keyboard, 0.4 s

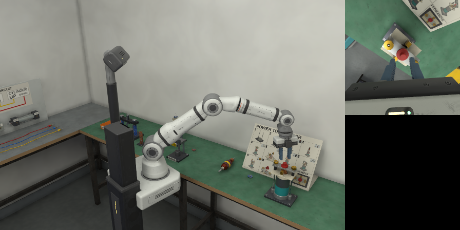R 571 840 1411, 9 100 -1, 99 -9 10, 32. Base. Camera 1899, -1 38 92, 100 3 0

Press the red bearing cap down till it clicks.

> a17 r46 w2 k1 l14
